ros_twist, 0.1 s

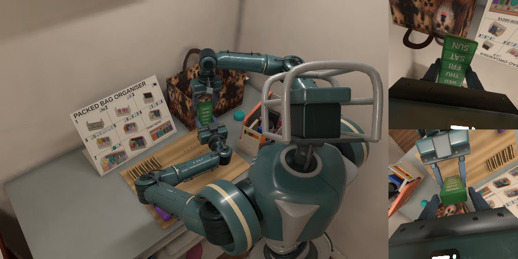R 517 -62 302, -1 2 -100, 27 96 2, 70. L 517 -61 233, 96 -28 -1, 28 96 -1, 55. Base. Camera -213 490 1102, 58 -40 -72, -56 -83 1

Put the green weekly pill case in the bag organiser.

right_twist: {linear: {x: 0.000, y: 0.000, z: 0.000}, angular: {x: 0.00, y: 0.00, z: 0.09}}
right_gripper: {position: 0.030}
left_twist: {linear: {x: 0.000, y: 0.000, z: 0.000}, angular: {x: 0.00, y: 0.00, z: 0.00}}
left_gripper: {position: 0.045}
cmd_vel: {linear: {x: 0.000, y: 0.000}, angular: {z: 0.00}}
